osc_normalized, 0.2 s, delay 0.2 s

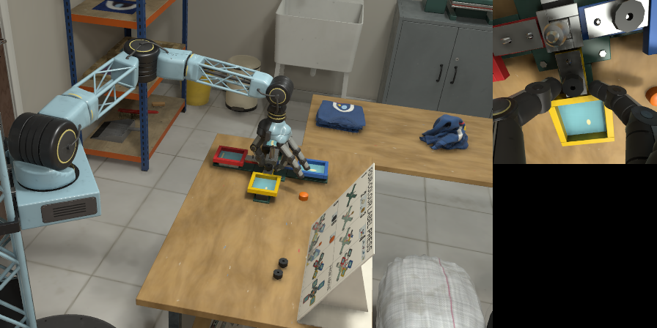R 798 122 73, -2 2 -100, 67 -74 -3, 34, tips 0 -29 176, 30 125 157, 0 28 178, -30 124 157. Base. Camera -28 -1409 1117, 37 77 -52, 92 -39 7

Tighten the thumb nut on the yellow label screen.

[-0.003, 0.006, -0.002, -0.007, 0.013, 0.242, 0.63, 0.000, 0.021, 0.001, 0.000, 0.000, 0.000, 0.000, -0.024, 0.000, 0.000, 0.000, 0.000, 0.000, 0.000, 0.000]
